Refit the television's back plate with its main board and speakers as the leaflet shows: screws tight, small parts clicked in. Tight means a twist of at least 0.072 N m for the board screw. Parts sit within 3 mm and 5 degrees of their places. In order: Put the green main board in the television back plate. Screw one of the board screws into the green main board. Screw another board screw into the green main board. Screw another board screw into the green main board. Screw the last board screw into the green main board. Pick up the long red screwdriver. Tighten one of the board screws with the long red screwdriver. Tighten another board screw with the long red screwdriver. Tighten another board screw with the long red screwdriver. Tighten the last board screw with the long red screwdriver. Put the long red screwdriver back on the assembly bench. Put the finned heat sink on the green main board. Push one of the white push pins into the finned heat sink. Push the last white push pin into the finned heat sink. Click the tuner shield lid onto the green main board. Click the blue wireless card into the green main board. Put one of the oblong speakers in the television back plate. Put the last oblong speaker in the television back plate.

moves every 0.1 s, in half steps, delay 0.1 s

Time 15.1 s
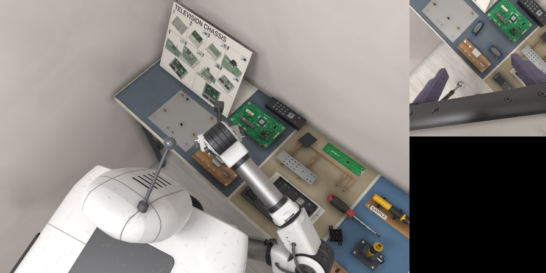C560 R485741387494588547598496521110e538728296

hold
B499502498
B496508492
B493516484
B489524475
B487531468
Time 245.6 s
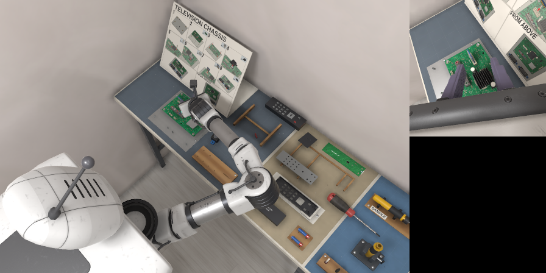C560 R453794460470566569592500539044e511732344

R542498463497552501500
R541498465497552501500
R541500465498554499500e508518488
R542502463498554499500e503508495
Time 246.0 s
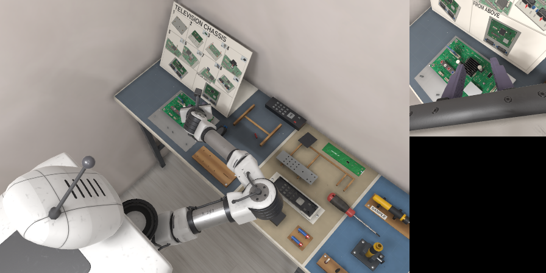C560 R461794452496567574600501504044e513734337

R544504461499554502500e500502500
R546508458499552502500e499500502
R550514456497552501500e501504506
R552524452497550501500e501508506
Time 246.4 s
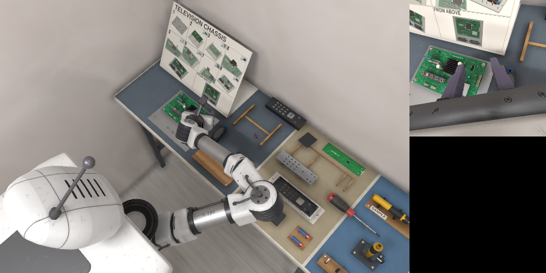C560 R470795444523568570595501468044e513735336

R551536454497546501500
R543546459498538499500
R530550472498526499500
R515546484498514499500
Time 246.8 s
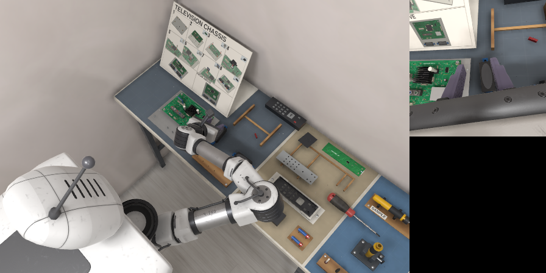C560 R480802435542568559582500442044e514738337

R506530494499506502500
hold
R500502500500500500500
hold
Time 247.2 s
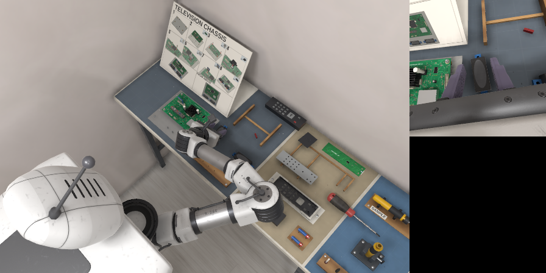C560 R481807434544569557579500439044e515742338

hold
R500518500
R500536500
R500544500
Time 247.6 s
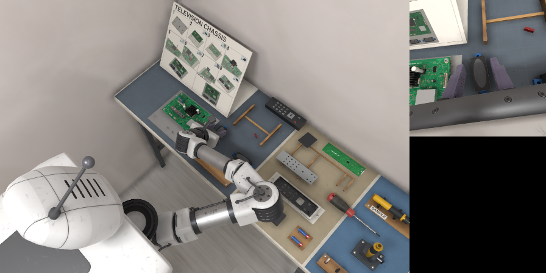C560 R481809434544569557579500439044e515743338

R500534500e499516509
R500520500
hold
hold
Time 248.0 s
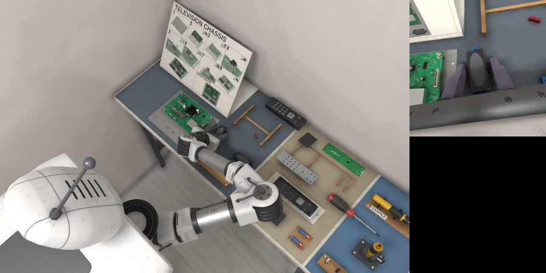C560 R481815434545569557579500439044e515747340

R500500500500500500460
R500500500500500500460
R500500500500500500460
hold
R500500500500500500466
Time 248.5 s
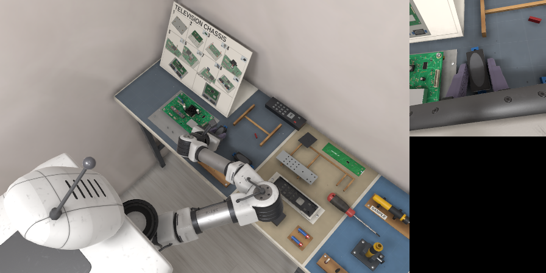C560 R481815434545569557579500439030e515747340

hold
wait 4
R489476502500494500500
R477454507500486500500
R459442512500476500500
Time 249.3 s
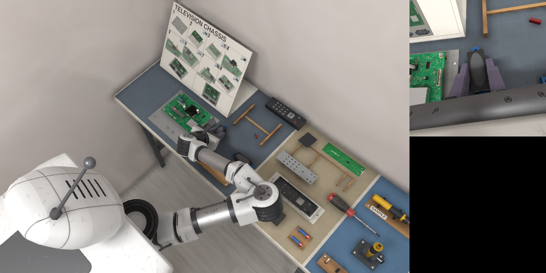C560 R479813434543569559581500441029e515746340

R443446518500468500500
R428456520500458500500e494466498
R421468523500452500500e496472500
R424482523500448500500e498480496
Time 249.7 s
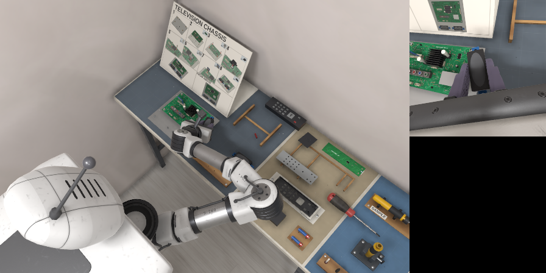C560 R468803438528569567592500462029e514739339

R429490522500446500500e500490493
R433494519502446501500e498488492
R436496519501446503500
R439500518499446502500
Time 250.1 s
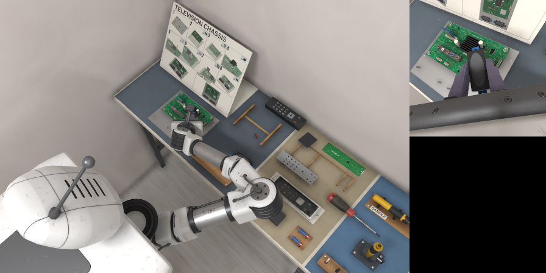C560 R453801442502568573600500497029e513736338

R439500518500446500500
R433504519500448500500e493488526
R431506520500448500500e488488537
R424510523500446500500e487500551
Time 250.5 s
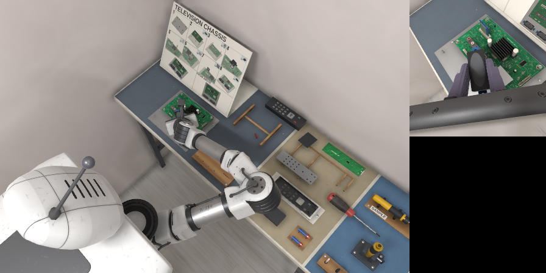C560 R441801446475569568594501533029e512732341

R420512525500448500500e489520559
R418522524500454500500e491544566
R428532520500462500500e491548563
R449538513502474501500e492540547
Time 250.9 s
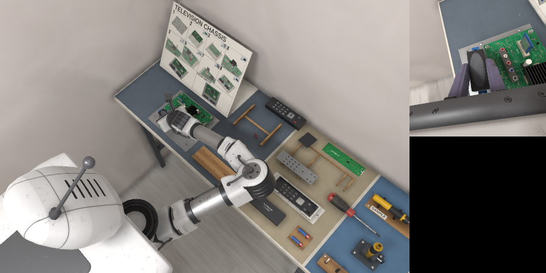C560 R425805451454569556578501563029e509735352

R474534507502486501500
R492524502500494500500
hold
hold
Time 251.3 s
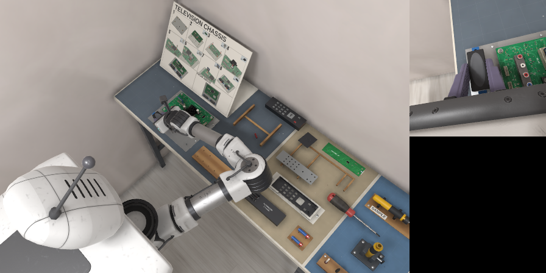C560 R420810452448568552571501570029e508741359

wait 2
R498504499
R496510500498498499500
R496514500
R500514500
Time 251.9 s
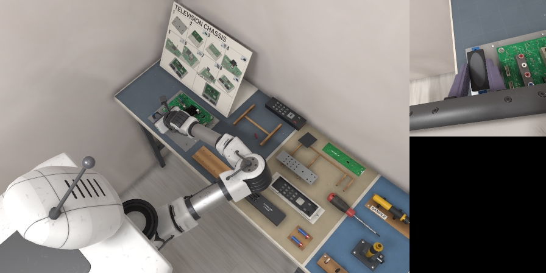C560 R419811452448568551571501570029e508742360

R500514500
R500514500
R500510500
hold
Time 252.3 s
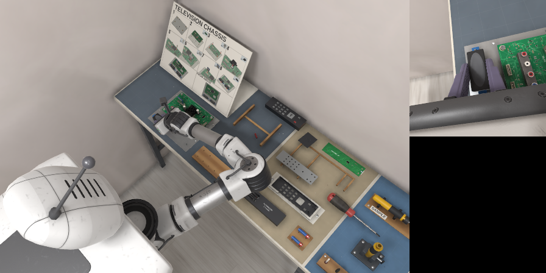C560 R419814452448569551571501571029e508743361

hold
R500502500500500500511
hold
hold
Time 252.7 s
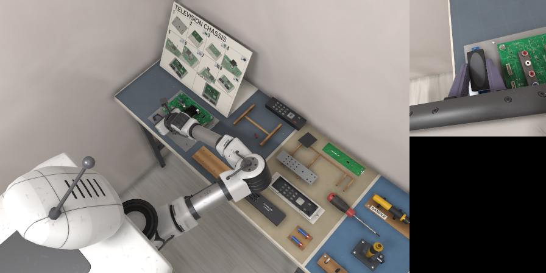C560 R419814452448568551571501571029e508744360

hold
hold
hold
hold
hold
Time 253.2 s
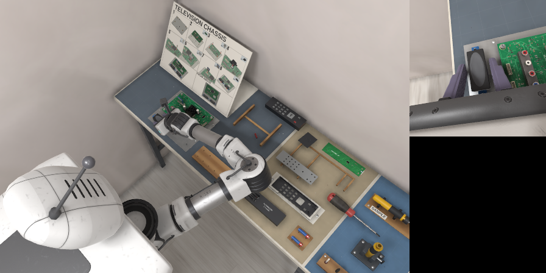C560 R419815452448568551571501571040e508744360

R500478500
R504456498500500500504
R519442488
R538446477
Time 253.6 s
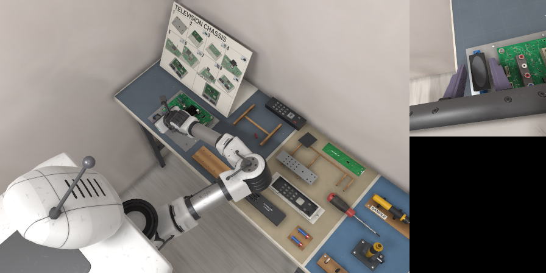C560 R420809452448568551571501571040e508742359

R563452464
R582460453502498501500
R596470445
R598478444
